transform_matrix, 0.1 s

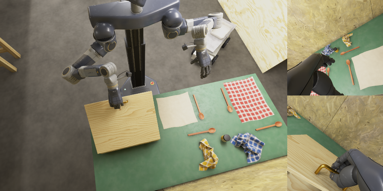R 457 -210 1164, 6 1 -100, 100 -2 5, 0, tips 15 40 124, 22 51 125, 3 50 125, -12 55 121, -28 53 109. L 374 305 1222, 0 0 -100, -97 -24 0, 96, tips 15 12 123, 21 -106 124, 4 -106 125, -13 -107 122, -28 -104 102. Base. Camera 805 -150 2060, -38 9 -92, 24 97 0
right matrix: 0.019 0.998 0.055 0.457 1.000 -0.020 0.009 -0.210 0.010 0.055 -0.998 1.164; gripper: 0.000; thumb: 0.015 0.040 0.124; index: 0.022 0.051 0.125; middle: 0.003 0.050 0.125; ring: -0.012 0.055 0.121; little: -0.028 0.053 0.109
left matrix: 0.239 -0.971 -0.002 0.374 -0.971 -0.239 0.002 0.305 -0.003 0.002 -1.000 1.222; gripper: 0.096; thumb: 0.015 0.012 0.123; index: 0.021 -0.106 0.124; middle: 0.004 -0.106 0.125; ring: -0.013 -0.107 0.122; little: -0.028 -0.104 0.102
base: 0.000 0.000 0.000

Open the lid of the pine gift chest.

right matrix: 0.033 0.998 0.059 0.459 0.999 -0.034 0.011 -0.211 0.013 0.059 -0.998 1.171; thumb: 0.019 0.070 0.109; index: 0.019 0.033 0.115; middle: 0.004 0.044 0.121; ring: -0.012 0.052 0.120; little: -0.026 0.047 0.107
left matrix: 0.239 -0.971 -0.001 0.373 -0.971 -0.239 0.002 0.305 -0.002 0.001 -1.000 1.222
